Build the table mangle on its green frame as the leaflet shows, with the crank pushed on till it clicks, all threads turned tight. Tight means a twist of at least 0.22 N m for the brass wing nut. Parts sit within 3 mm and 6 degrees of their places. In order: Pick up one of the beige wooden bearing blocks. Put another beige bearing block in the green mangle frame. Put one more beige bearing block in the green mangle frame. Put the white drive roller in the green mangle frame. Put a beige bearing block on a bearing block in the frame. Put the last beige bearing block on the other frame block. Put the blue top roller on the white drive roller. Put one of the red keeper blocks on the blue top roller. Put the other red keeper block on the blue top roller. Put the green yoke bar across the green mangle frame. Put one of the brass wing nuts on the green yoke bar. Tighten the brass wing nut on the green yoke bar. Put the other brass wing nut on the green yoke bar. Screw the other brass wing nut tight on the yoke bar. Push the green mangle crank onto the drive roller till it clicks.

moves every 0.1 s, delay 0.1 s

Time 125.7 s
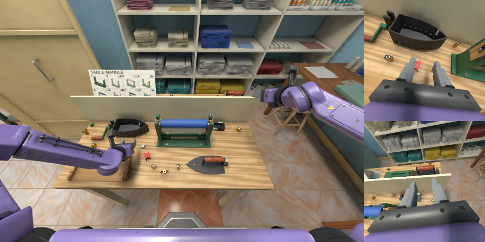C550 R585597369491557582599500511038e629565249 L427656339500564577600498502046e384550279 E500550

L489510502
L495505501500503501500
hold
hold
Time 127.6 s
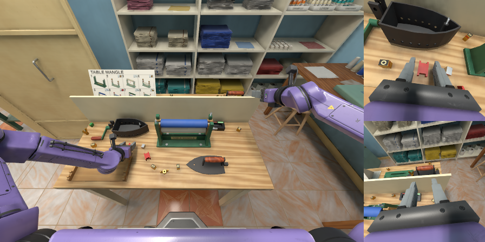C550 R585597369491557582599500511038e629565249 L424670345503564576600500496046e385561284 E500550

hold
hold
hold
L500500500500499500460
L500500500500499500460
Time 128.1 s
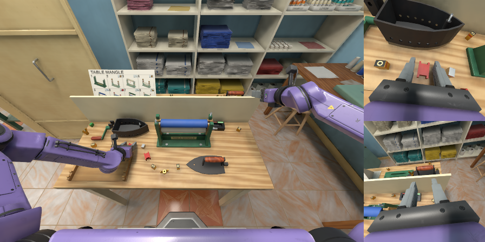C550 R585597369491557582599500511038e629565249 L424671346503564576600500496032e385563285 E500550

L500500500500500500468
hold
hold
hold
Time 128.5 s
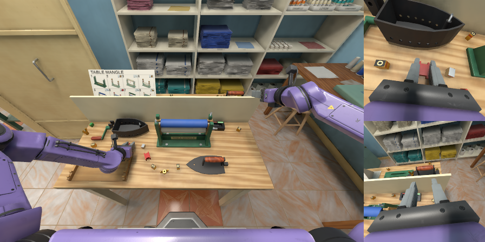C550 R585597369491557582599500511038e629565249 L424671346503564576600500496026e385563285 E500550

L500486500e499488496
L502471500e499476492
L510455505501500500500e504464492
L520448510e512461495
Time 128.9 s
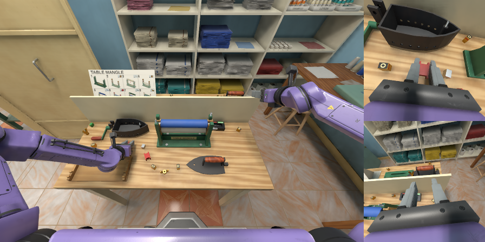C550 R585597369491557582599500511038e630565249 L425663346503564577600500496026e385556282 E500550

L530446516502499500500
L537446519
L539446520502499500500
L540446521
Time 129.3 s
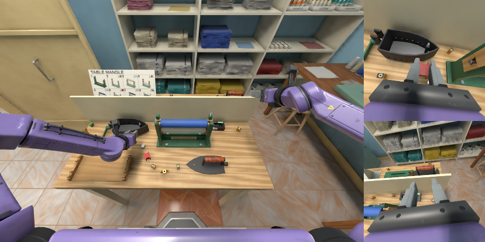C550 R585597369491557582599500511038e629565249 L436644352502563578600500497026e393543282 E500550

L540447520502500500500
L542448520e536465499
L545450518
L548454515
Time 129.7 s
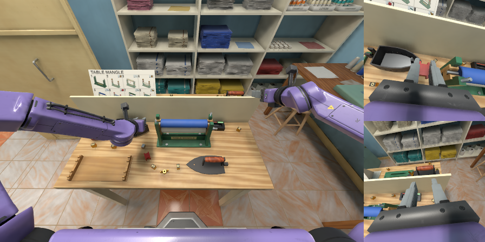C550 R585597369491557582599500511038e629565250 L453624360502561579600500497026e404531282 E500550

L549462505498499500500
L546474493496499500500
L532490490
L516504493
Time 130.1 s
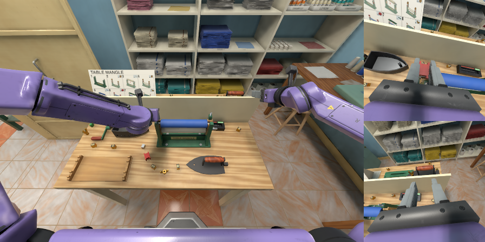C550 R585597369491557582599500511038e629565250 L466616359501564577600500499026e416523281 E500550

L504509498
hold
hold
hold
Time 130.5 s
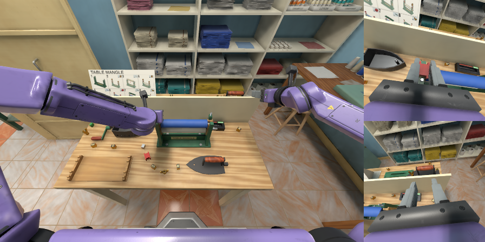C550 R585597368491557582599500511038e630565249 L467618358501564577600500499026e417524282 E500550

hold
hold
hold
L500502500499499500500
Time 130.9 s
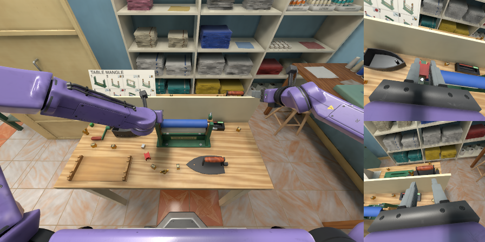C550 R585597369491557582599500511038e629565250 L467618358501564577600500499026e417524283 E500550

L500504500
L501505499
L501506500
L500506500
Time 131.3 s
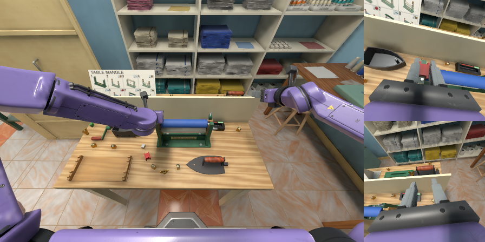C550 R585597369491557582599500511038e629565249 L467620358501565576600500499026e418525284 E500550

L500506500
L499506500
L500506500
L500506500e505501503
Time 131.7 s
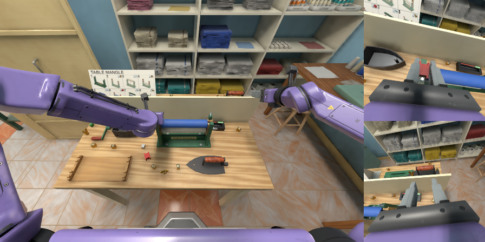C550 R585597369491557582599500511038e629565249 L467622358501565576600500499026e418526285 E500550

L500506499e505501503
L500506499e504502503
L500506499
L500506499
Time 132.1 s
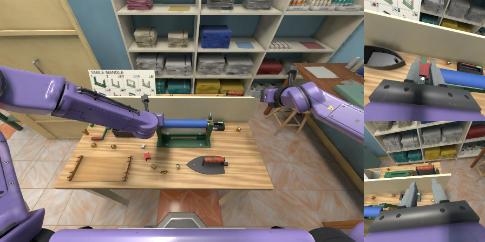C550 R585597369491557582599500511038e629565249 L467625358501564577600500499026e419527286 E500550

L500506499
L500505499
hold
hold
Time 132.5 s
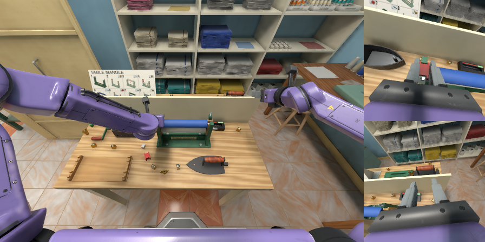C550 R585597369491557582599500511038e629565249 L467626358501564576600500499026e419528287 E500550

hold
L500500499500500500511
hold
hold
hold
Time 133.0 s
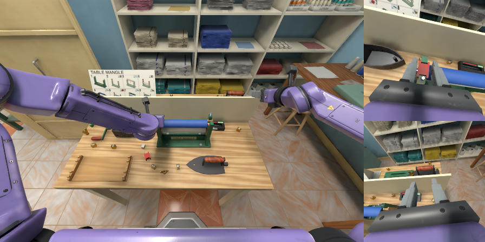C550 R585597369491557582599500511038e629565249 L467626358501564576600500499037e419528287 E500550

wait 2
L499489493
L499480484500499500505
L497478471500496500500
L495487461500493501510
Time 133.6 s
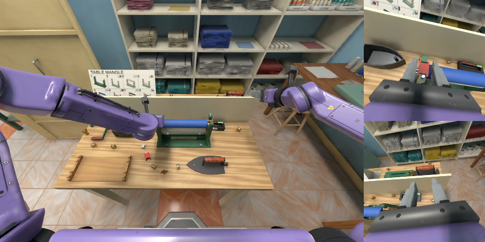C550 R585598368491557582599500511038e629565249 L467622355500564576600500500042e418524283 E500550

L489507456501489501500e512491493
L483527456501485501500e521501508
L477543462502484501500e528514522
L475551468503484501500e532524531
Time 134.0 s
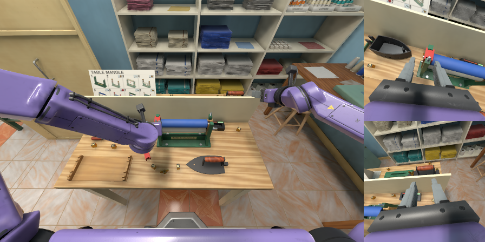C550 R585597369491557582599500511038e629565250 L463625341489564576599500513047e424523284 E500550

L477555473504486501500e537534535
L480557475504487501500e539543536
L484556477504488501500e538549534
L486553478503489501500e535551528
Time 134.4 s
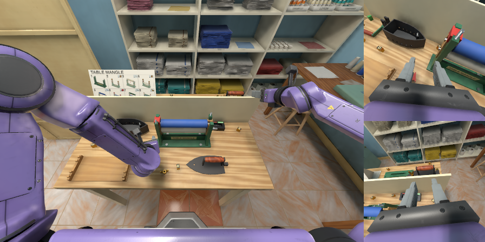C550 R585597369491557582599500511038e629565249 L455644331476560576595500530047e436537296 E500550

L489542484502492501500
L492529490501494501500
L496515496501497500500
L498507498
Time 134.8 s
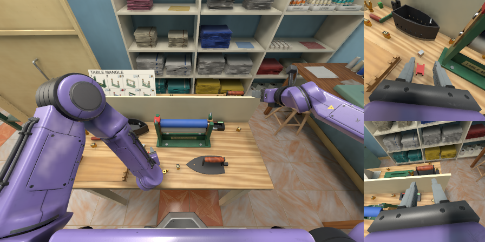C550 R585597369491557582599500511038e629565249 L452658326468558575592500539047e443548301 E500550

hold
hold
hold
L497509504
L495518509
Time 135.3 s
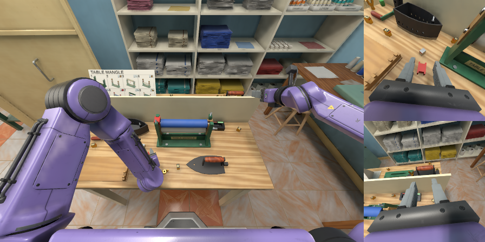C550 R585597369491557582599500511038e629565249 L451659326468557575592500540047e443550302 E500550

L493525512
L492527513
L493524512
L494520509
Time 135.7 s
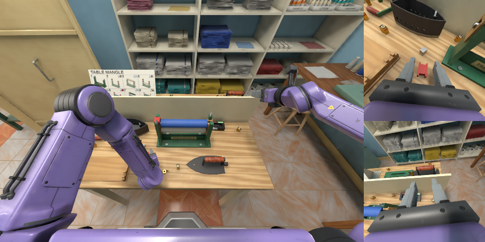C550 R585597368491557582599500511038e629565249 L449667330468557575592500540047e443557304 E500550

L497512506
hold
hold
hold
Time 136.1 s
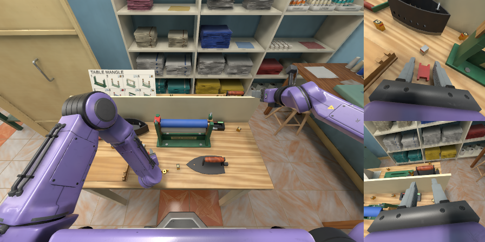C550 R585597369491557582599500511038e629565249 L448671332468557575592500539047e442560305 E500550

L500500499500499500460
L500500499500499500460
L500500500500500500460
L500500500500500500490
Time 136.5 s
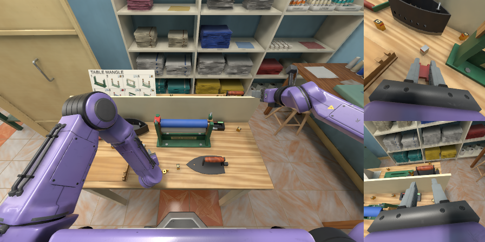C550 R585597369491557582599500511038e629565249 L448671332467557575592500540026e442560305 E500550

L500500500500500500490
L500500500500500500490
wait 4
L500486500e500485497
L502472500e499472493
L514458503500502500500
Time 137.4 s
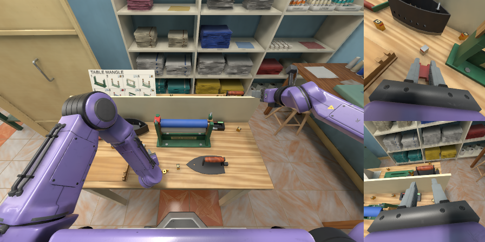C550 R585597369491557582599500511038e629565249 L448669332467558575592500540026e442556304 E500550

L528454505500503500500
L542454508500505500500
L550456510500506500500
L554458511500506500500
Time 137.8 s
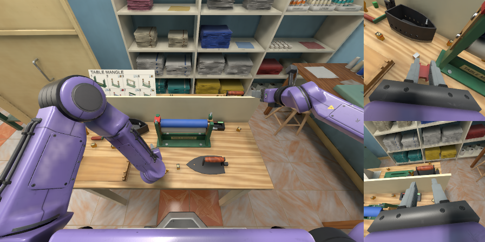C550 R585597369491557582599500511038e629565250 L460652334471558576594500535026e442544299 E500550

L555458511500506500500e512475486
L555458511500506500500
L555458511500507500500
L556459512500507500500
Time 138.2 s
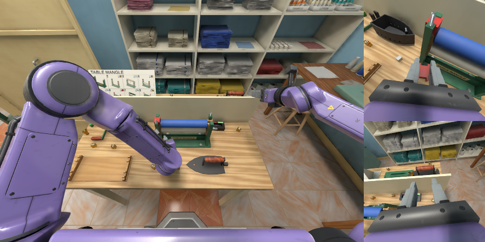C550 R585597369491557582599500511038e629565249 L477640338476558578595500530026e446536294 E500550

L556461513500508500500
L558464516501508500500
L559468518501509500500
L561472522500509499500e520502496
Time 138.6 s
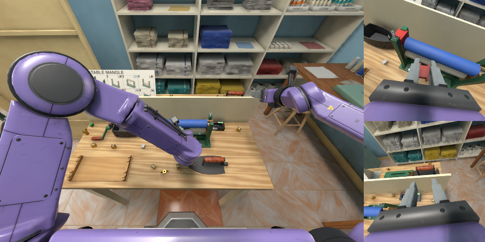C550 R585597369491557582599500511038e629565249 L497626342482558580598501521026e450533292 E500550

L562476525500510499500
L562480528500511499500
L561485530500511500500
L559489530501511500500e521526508
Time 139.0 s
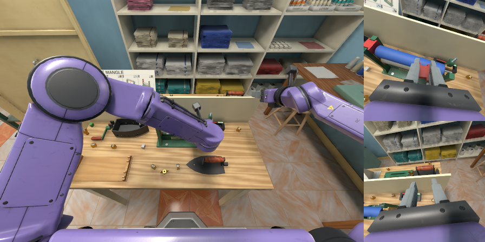C550 R585597369491557582599500511038e629565250 L521618352493558581600501508026e458537292 E500550

L553494527501510499500e518531510
L536502518501507499500e510530511
L518510509e502525511
L505510503
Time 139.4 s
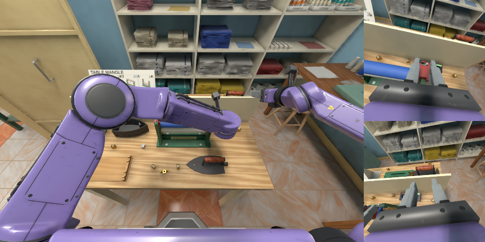C550 R585597368491557582599500511038e629565249 L535617359500558582600500499026e463546295 E500550

L499506501
hold
hold
hold
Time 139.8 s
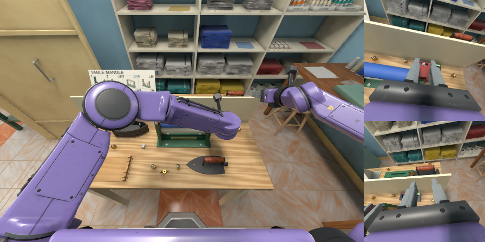C550 R585597369491557582599500511038e629565249 L535619359501557582600500499026e463548296 E500550

hold
hold
hold
L499500499
hold
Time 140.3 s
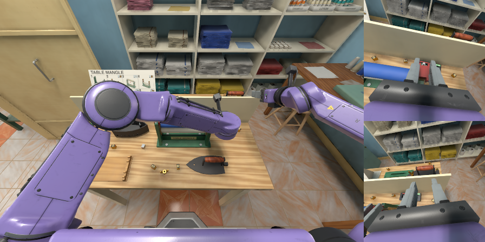C550 R585597369491557582599500511038e629565249 L535619359501558582600500499026e462548296 E500550

hold
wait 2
L499502500
L499504499500501500500
L499506499
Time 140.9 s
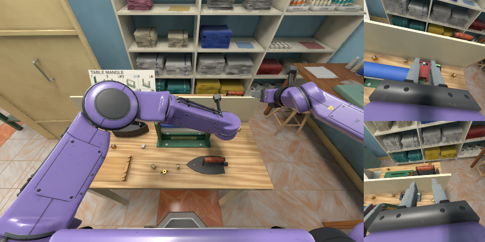C550 R585597369491557582599500511038e629565249 L535620359501558582600500499026e462549296 E500550

L500506500
L500506500
L500506500
L500506500
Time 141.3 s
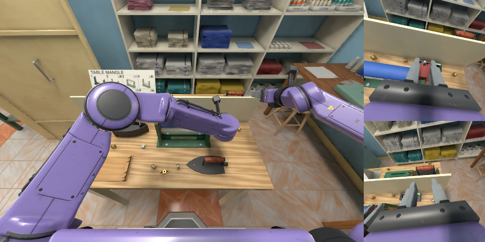C550 R585597369491557582599500511038e629565249 L535622359501558582600500498026e462550297 E500550

L500506500
L500506500
L500506499
L500506499
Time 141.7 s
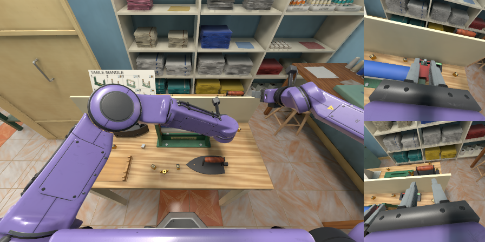C550 R585597369491557582599500511038e629565249 L535624359501557582600500498026e463551297 E500550

L500506500e498508503
L499506500e496510505
L499506500e496511505
hold
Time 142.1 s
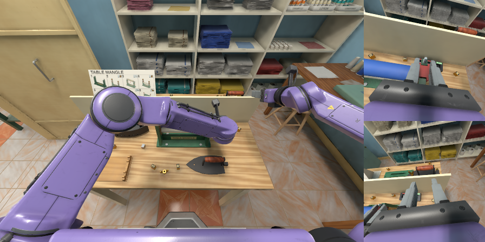C550 R585597369491557582599500511038e629565249 L535626359501558582600500498026e462554298 E500550

hold
hold
L500500499500500500511
hold
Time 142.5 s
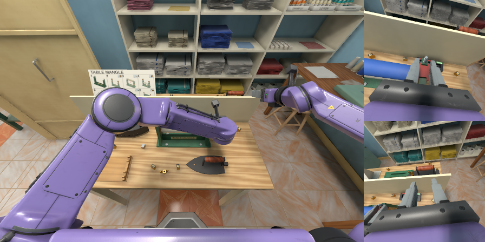C550 R585597369491557582599500511038e629565249 L535626359501558582600500498026e462554298 E500550

hold
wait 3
L499491494
L498482487
L492472481
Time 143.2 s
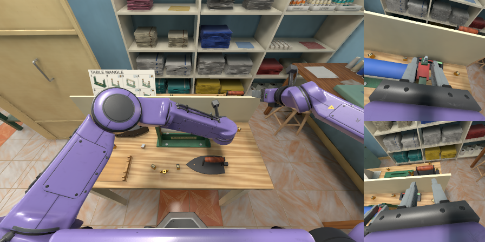C550 R585597369491557582599500511038e629565249 L535625358501558582600500498037e461552298 E500550

L484468480500500500503
L469472487
L455479496
L445485503
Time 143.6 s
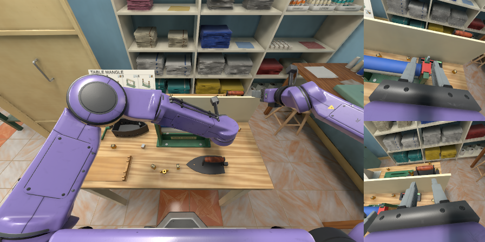C550 R585597369491557582599500511038e629565250 L528615352502557582600500498040e452543297 E500550

L442488505
L442488505
L446488504
L455490503
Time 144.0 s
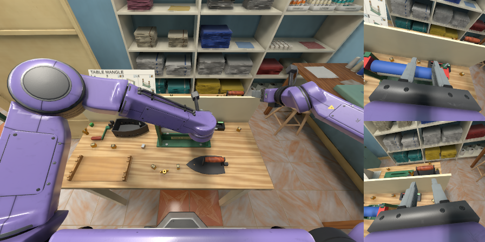C550 R585597369491557582599500511038e629565249 L509611354502557582600500498040e434537296 E500550

L467493503
L481497502
hold
hold
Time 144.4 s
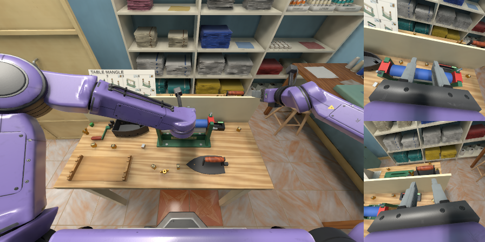C550 R585597369491557582599500511038e630565249 L498608355502557582600500498040e426536294 E500550

hold
hold
B500500499
B504500493
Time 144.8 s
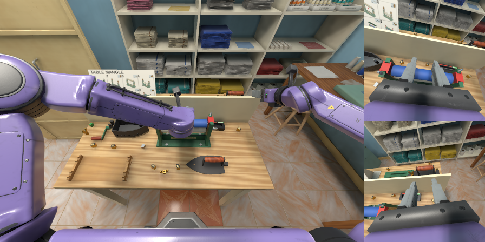C550 R585597369491557582599500511038e629565249 L498608355501558582600500498040e426536294 E500550

B511500481
R501501501 L501500501 B519499466
R502502502 B527499451
R503502502 L503501503 B534498441
